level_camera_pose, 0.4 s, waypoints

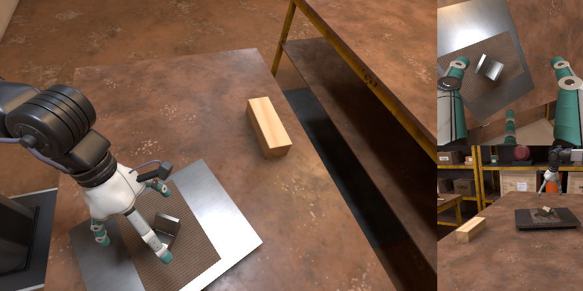R -119 456 123, 30 91 -27, -32 -17 -93, 142, tips 0 -82 146, 71 41 147, -71 41 147. Camera 677, 4 82 57, 100 -4 0
R470614281530591473468483407142t500500500i500500500m500500500

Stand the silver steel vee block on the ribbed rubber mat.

done
